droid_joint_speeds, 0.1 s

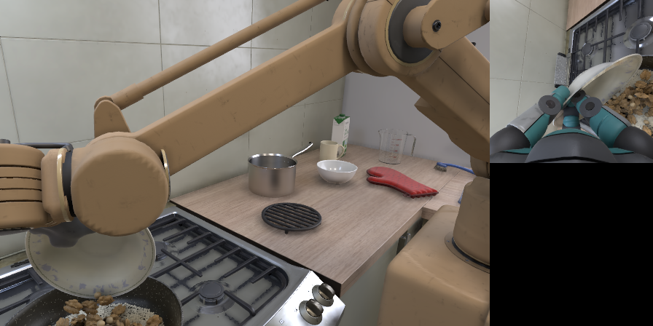R joints -63 61 117 -60 102 -82, 502 514 250, 65 -57 -49, -36 33 -87, 0, tips 0 -14 121, 8 4 119, -7 4 119. Torso joints 232. Camera 11 700 478, 64 -70 -30, -73 -68 2

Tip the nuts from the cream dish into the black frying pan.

[-0.26, 0.15, 0.25, -0.64, -0.02, -0.14, 0.85, 0.000, 0.000, 0.000, 0.000, 0.000, 0.000, 0.000, 0.000, 0.000, 0.000]
